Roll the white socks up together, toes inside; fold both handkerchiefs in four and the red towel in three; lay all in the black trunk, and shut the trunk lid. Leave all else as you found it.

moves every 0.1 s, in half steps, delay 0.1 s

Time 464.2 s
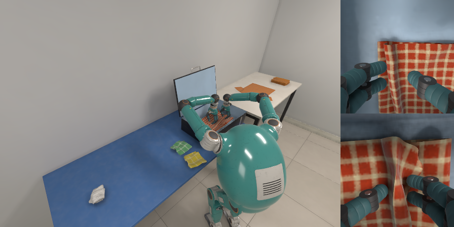C534 R639746594509599508565500424022t500480645i512519646m488519646e690667546 L590723543500600500436500576025t500522645i512479646m488479646e524659507

Rt500505500i500495500m500495500
Rt500505500i500495500m500495500
Rt500505500i500495500m500495500
Rt500505500i500495500m500495500
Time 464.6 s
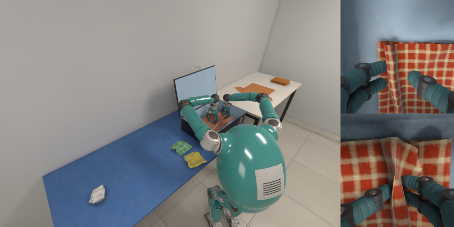C534 R639746594509599508565500424010t500486645i512513646m488513646e690667546 L590723543500600500436500576025t500522645i512479646m488479646e524659507

Rt500505500i500495500m500495500
Rt500505500i500495500m500495500
Rt500506500i500494500m500494500
Rt500502499i500493499m500493499
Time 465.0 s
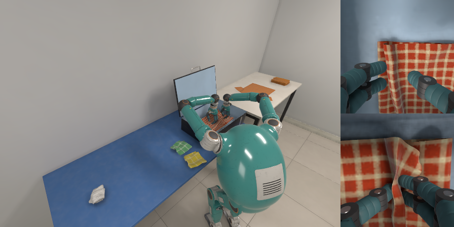C534 R638746594509599508565500424002t500491647i512509648m488509648e690667546 L590723543500600500436500576025t500522645i512479646m488479646e524659507

Ri500492499m500492499
Rt500510496i500492497m500492497
Rt500523488i500484491m500484491
Rt500534479i500475485m500475485
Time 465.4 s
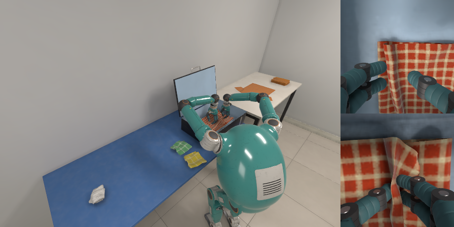C534 R639746594509599508565500424000t500490647i512507648m488507648e690667546 L590723543500600500436500576025t500522645i512479646m488479646e524659507

Rt500536475i500472482m500471482
Rt500535476i500472483m500471483
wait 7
R505492494
R511482488
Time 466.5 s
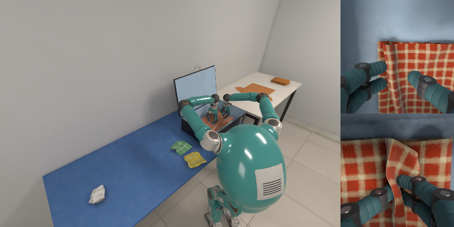C534 R639746594509599508565500424000t500492646i512507648m488507648e690667546 L590723543500600500436500576025t500522645i512479646m488479646e524659507

R515482485
R516488481
R516496481
R515500483
